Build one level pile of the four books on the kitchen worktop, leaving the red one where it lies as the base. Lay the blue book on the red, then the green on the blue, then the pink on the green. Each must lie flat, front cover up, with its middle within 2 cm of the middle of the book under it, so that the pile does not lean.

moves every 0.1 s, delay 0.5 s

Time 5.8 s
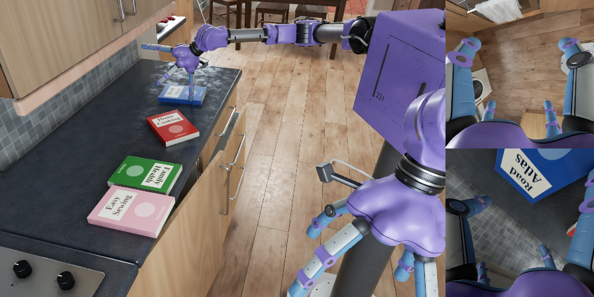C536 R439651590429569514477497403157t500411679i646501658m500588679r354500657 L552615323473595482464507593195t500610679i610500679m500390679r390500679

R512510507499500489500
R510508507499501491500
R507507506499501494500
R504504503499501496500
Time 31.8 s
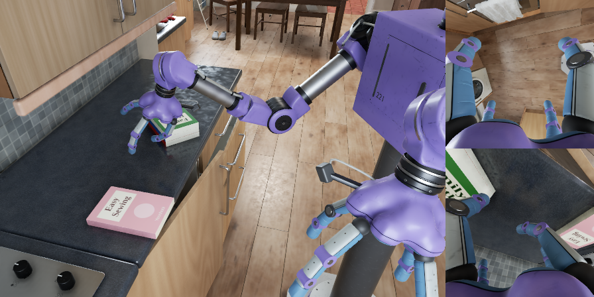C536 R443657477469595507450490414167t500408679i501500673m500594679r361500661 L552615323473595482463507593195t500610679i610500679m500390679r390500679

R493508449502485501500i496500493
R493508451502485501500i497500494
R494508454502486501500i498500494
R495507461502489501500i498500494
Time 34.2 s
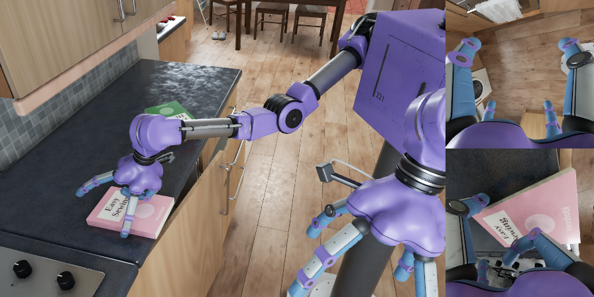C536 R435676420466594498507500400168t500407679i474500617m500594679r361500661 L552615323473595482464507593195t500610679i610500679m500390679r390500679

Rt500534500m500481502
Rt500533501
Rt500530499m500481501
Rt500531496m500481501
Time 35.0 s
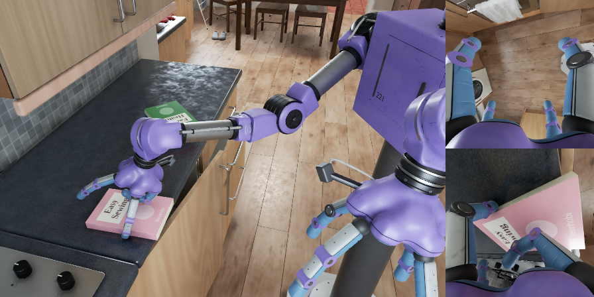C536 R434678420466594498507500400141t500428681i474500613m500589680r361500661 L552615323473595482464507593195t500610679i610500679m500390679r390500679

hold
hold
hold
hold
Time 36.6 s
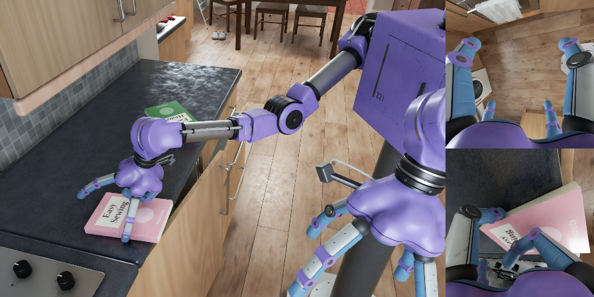C536 R435678421466594498507500400139t500446679i474500613m501604677r361500661 L552615323473595482464507593195t500610679i610500679m500390679r390500679

R505499530
R504499523500500500500
R503500514
R501500507
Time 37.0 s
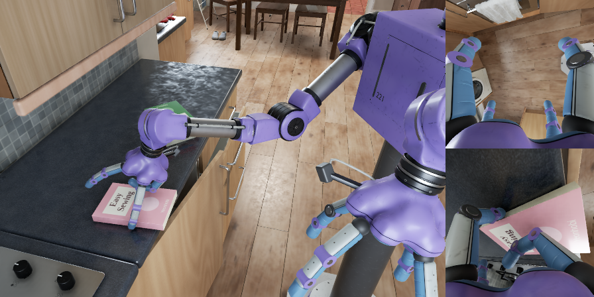C536 R437678433466594498507500400139t500446679i474500613m501604677r361500661 L552615323473595482464507593195t500610679i610500679m500390679r390500679

hold
hold
hold
Rt500480499m500512496
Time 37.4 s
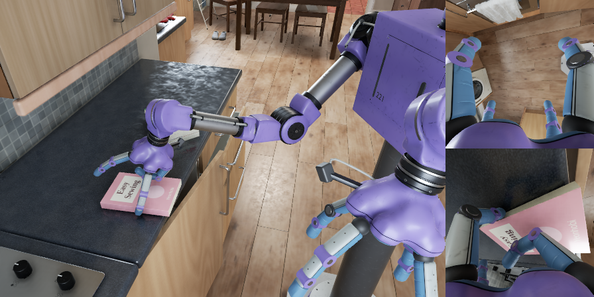C536 R439677444466594497507500400139t500446679i474500613m501604677r361500661 L552614323473595482464507593195t500610679i610500679m500390679r390500679

Rt500478499m500516495
Rt500477499m500519493
Rt500493499m500509497
Rt500506500m499501501
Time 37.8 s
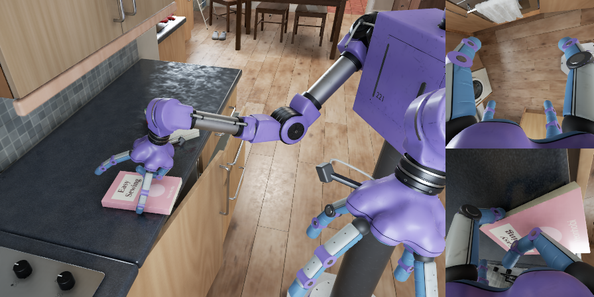C536 R439678445466594498507500400139t500446679i474500613m501604677r361500661 L552615323473595482464507593195t500610679i610500679m500390679r390500679

Rt500510501m499497504
R500500500t500509501
hold
hold
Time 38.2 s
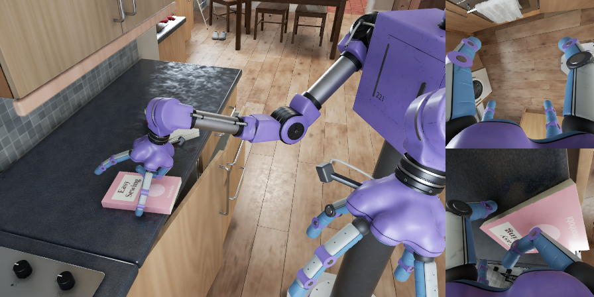C536 R439677445466594498507500400177t500424678i474500613m501620672r361500661 L552615323473595482464507593195t500610679i610500679m500390679r390500679

hold
hold
hold
hold
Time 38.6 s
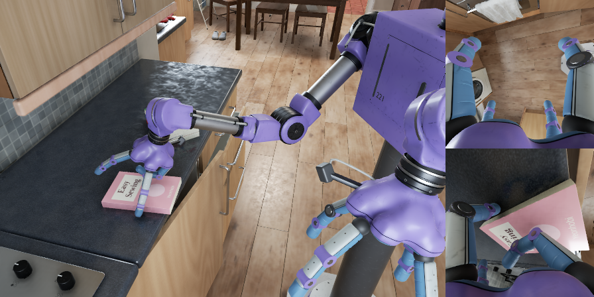C536 R439677445466594498507500400165t500434679i474500613m500618675r361500661 L552615323473595482464507593195t500610679i610500679m500390679r390500679

R500501500
hold
hold
hold
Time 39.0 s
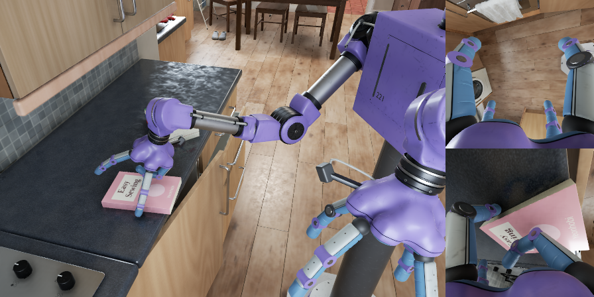C536 R439677445466594498507500400163t500435679i474500613m500618675r361500661 L552615323473595482464507593195t500610679i610500679m500390679r390500679

R500497500
R500492500
R500484498500501500500
R501478496500503499500
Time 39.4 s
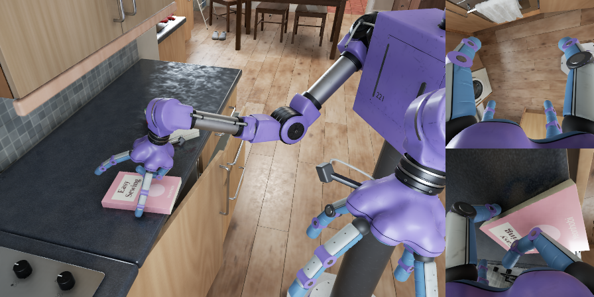C536 R439678445466594498507500400163t500435679i474500613m500618675r361500661 L552615323473595482464507593195t500610679i610500679m500390679r390500679

R501474493500507499500
R500473490500510498500
R501477489500511498500
R501480490500510498500
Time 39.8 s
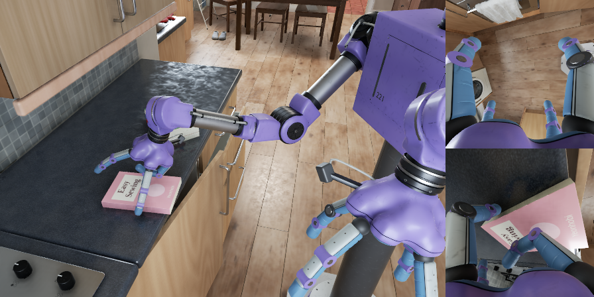C536 R439675445466594498507500400163t500435679i474500613m500618675r361500661 L552615323473595482464507593195t500610679i610500679m500390679r390500679

R501486493500507499500
R500492496500504499500
R500497498
hold
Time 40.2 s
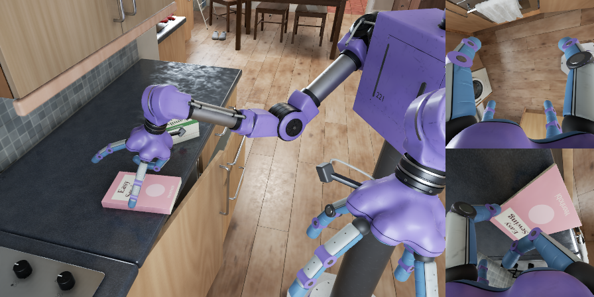C536 R439664442468595501496500400163t500435679i474500613m500618675r361500661 L552614323473595482463507593195t500610679i610500679m500390679r390500679

hold
Rt500476500i514500531m500476504r497500499
Ri578500571m500472504
Ri656500548r498500500
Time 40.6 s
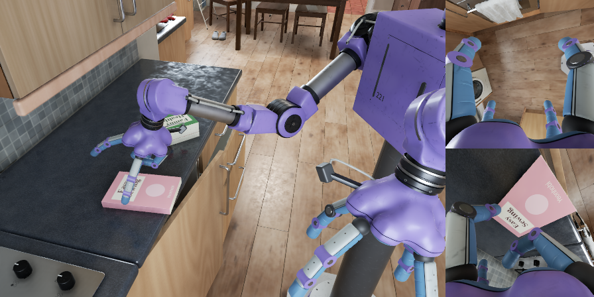C536 R440659439469595504486500401163t500435679i474500613m500618675r361500661 L552615323473595482464507593195t500610679i610500679m500390679r390500679

Ri654500507m500491500r499500500
Rr497500498
Rt500499500
Ri511500491
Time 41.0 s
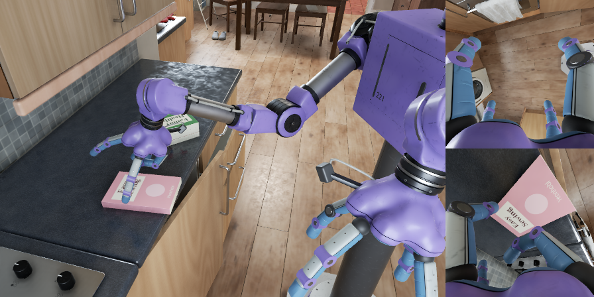C536 R440659439469595504487500401163t500421680i480500632m500604678r358500660 L552615323473595482464507593195t500610679i610500679m500390679r390500679

hold
R499504500500500498500
R499508500499500496500
R498515500499500493500
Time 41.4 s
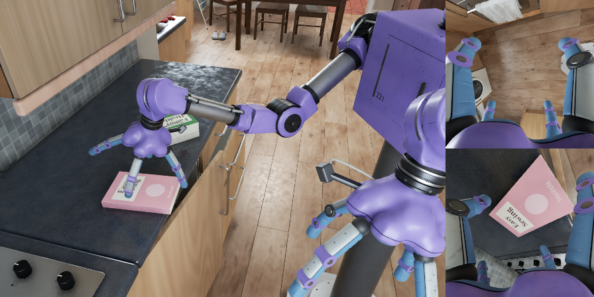C536 R440659439469595504487500401159t500411679i640500663m500590679r355500658 L552615323473595482464507593195t500610679i610500679m500390679r390500679

R498521500499500491500
R498525500499500490500
R499525500498500491500
R499522501
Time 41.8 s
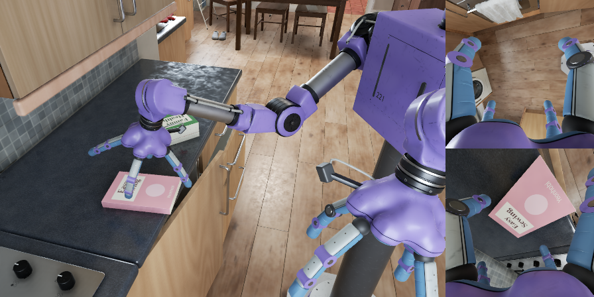C536 R439660439471596504487500401159t500411679i646500658m500589679r354500658 L552615323473595482464507593195t500610679i610500679m500390679r390500679

R500518501499500498500
R501514500
R500510500
R500507500
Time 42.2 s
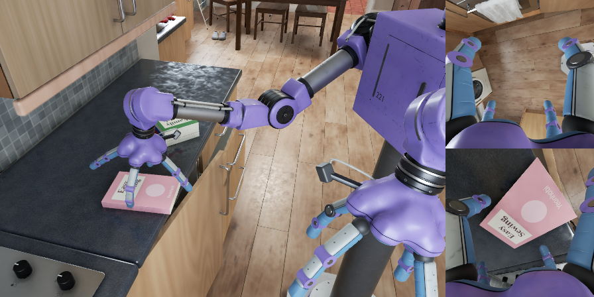C536 R439670439484599503487500401159t500411679i646500658m500589679r354500658 L552615323473595482464507593195t500610679i610500679m500390679r390500679

hold
hold
hold
Rt500512500m500488500
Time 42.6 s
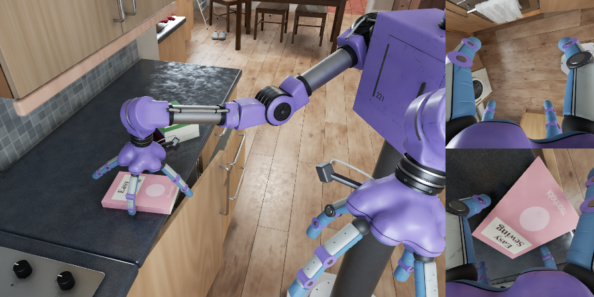C536 R439677439488599501487500401159t500411679i646500658m500589679r354500658 L552615323473595482464507593195t500610679i610500679m500390679r390500679

hold
Rm500488500
Rt500504500m500489500
Rt500501501i498500502m500487500r502500502
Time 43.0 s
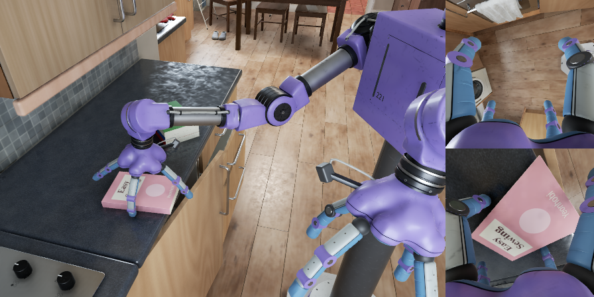C536 R439678439487599501487500401159t500411679i646500658m500589679r354500658 L552615323473595482464507593195t500610679i610500679m500390679r390500679

Rt500516499i494500505m500468496r507500506
Rt500532496i492500506m500452489r508500506
Rt500535495i492500506m500453489r508500506
Rt500541492i492500506m500448485r508500506
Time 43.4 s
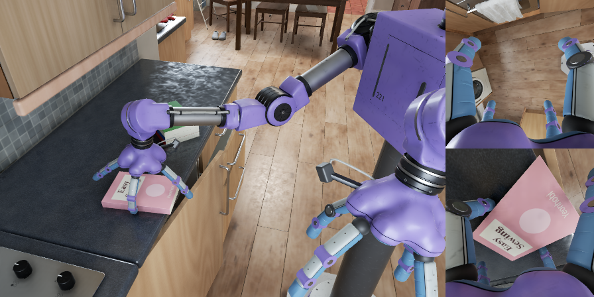C536 R439678439487599501487500401138t500421679i646500658m500578679r354500658 L552615323473595482464507593195t500610679i610500679m500390679r390500679

Ri492500505m500447485r508500505
Ri492500505r508500505
Rt500538493i492500505r508500505
Ri492500505r508500505
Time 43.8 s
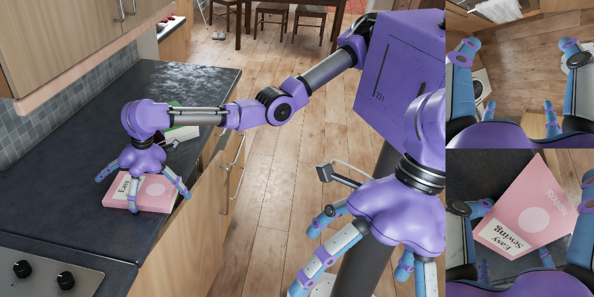C536 R439678439487599502487500401134t500420679i639500663m500574679r361500663 L552615323473595482464507593195t500610679i610500679m500390679r390500679

R500497501i492500504r509500505
R500492502i492500504r509500504
R500483505i493500504r507500503
R501474508
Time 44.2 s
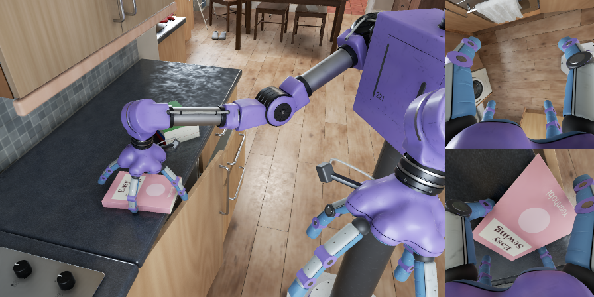C536 R439678439487599501487500401133t500421679i630500669m500574679r371500670 L552615323473595482464507593195t500610679i610500679m500390679r390500679

R501466511
R501463512
R501465514
R502471517
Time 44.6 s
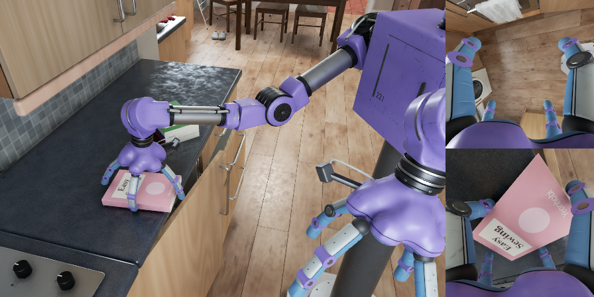C536 R439676440487599501487500401133t500421679i620500674m500574679r381500675 L552615323473595482464507593195t500610679i610500679m500390679r390500679

R502480517
R502490515
R501497510
hold
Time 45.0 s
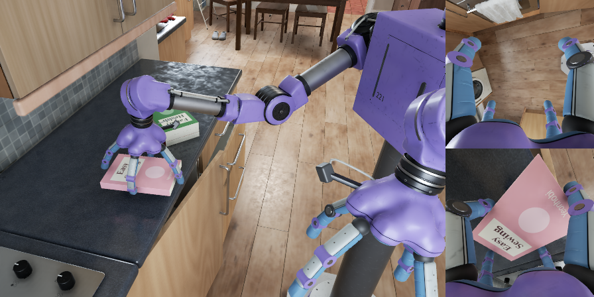C536 R440662445487599501487499401133t500421679i618500676m499574679r384500676 L552615323473595482464507593195t500610679i610500679m500390679r390500679

hold
hold
R501499505501499500500
R502499511501498500500
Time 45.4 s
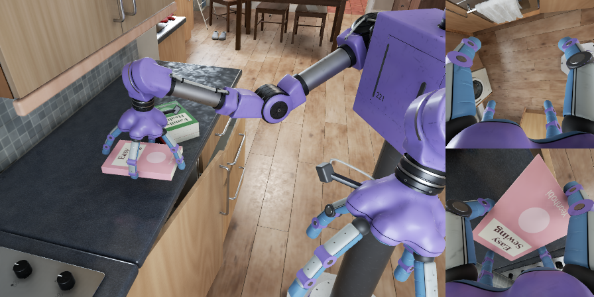C536 R441655451487599501487499401133t500421679i618500676m499574679r384500676 L552615323473595482464507593195t500610679i610500679m500390679r390500679

R502499521500495500500
R503500531499492500500
R505501543500490500500
R506500549500488500500
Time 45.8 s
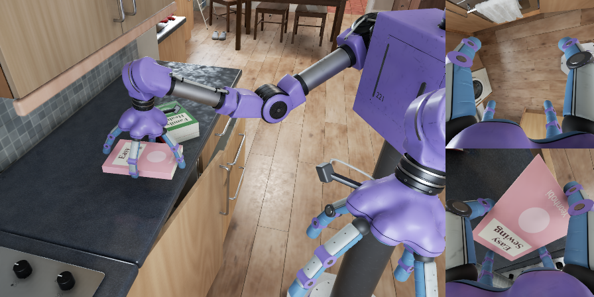C536 R441655452487599501487500401133t500421679i618500676m499574679r384500676 L552615323473595482464507593195t500610679i610500679m500390679r390500679

R506500553500487500500
R506500556500487499500
R506500556500486499500
R506500556500486500500
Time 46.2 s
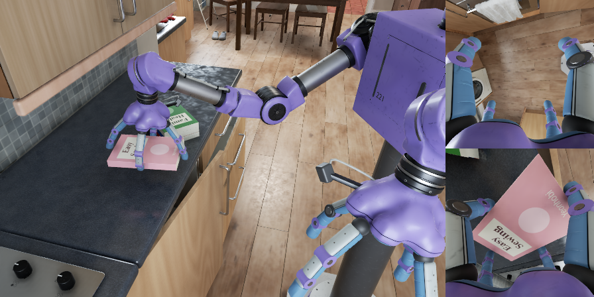C536 R442655462487599500496500400133t500421679i618500676m499574679r384500676 L552615323473595482464507593195t500610679i610500679m500390679r390500679

R506501556501487500500
R506500556501487499500
R506500555500487499500t500539493i497500501m502447485r501500501
R506500554500487499500
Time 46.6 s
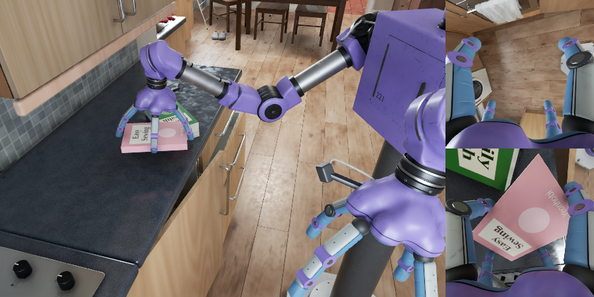C536 R445655485487599498515500401133t500421679i618500676m499574679r384500676 L552615323473595482464507593195t500610679i610500679m500390679r390500679

R506500549500489500500
R505501542500491500500
R504506531501493500500
R502510520501495500500
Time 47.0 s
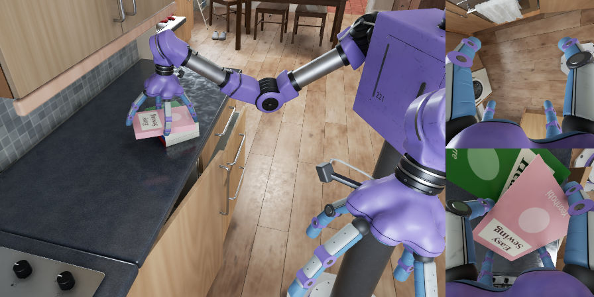C536 R447656509488599495535500406133t500421679i618500676m499574679r384500676 L552615323473595482464507593195t500610679i610500679m500390679r390500679

R501513509
R500511503
R500506500
R500501499
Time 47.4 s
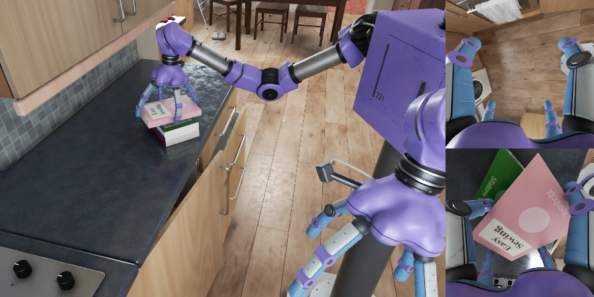C536 R450657528489599493550500413133t500421679i617500676m500574679r385500677 L552614323473595482464507593195t500610679i610500679m500390679r390500679

hold
hold
R500500500t500521498i499500501m500472496
Rt500499500i500500501m500500501
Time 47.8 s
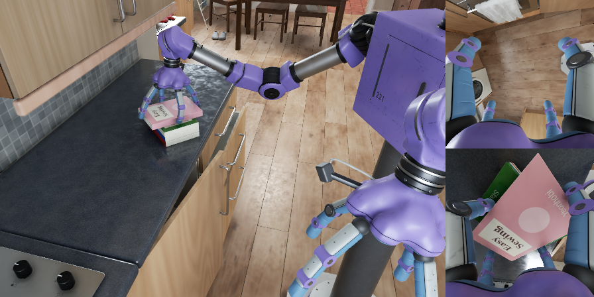C536 R450661532489599493553500415133t500421679i617500676m500574679r385500677 L552614323473595482464507593195t500610679i610500679m500390679r390500679

Rt500498500i499500500m500502500
R500500500500499501500t500497500i499500500m500504500
Rt500492500i505500497m500513499r491500496
R500501500500500500500t500488500i517500491m500514500r483500491
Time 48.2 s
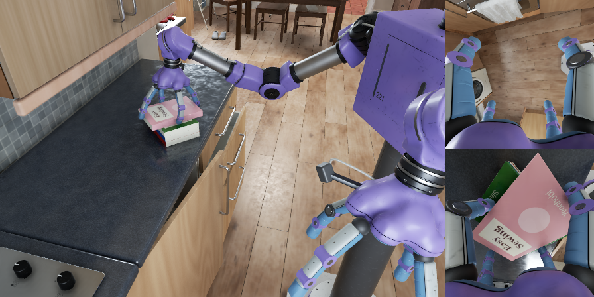C536 R450662532489599493552500415134t500421679i618500676m500574679r385500677 L552615323473595482464507593195t500610679i610500679m500390679r390500679

Rt500493500i518500490m500509500r483500490
Rt500500499i516500489r484500489
Rt500504500i512500491r486500489
Rt500503500i509500493r489500491
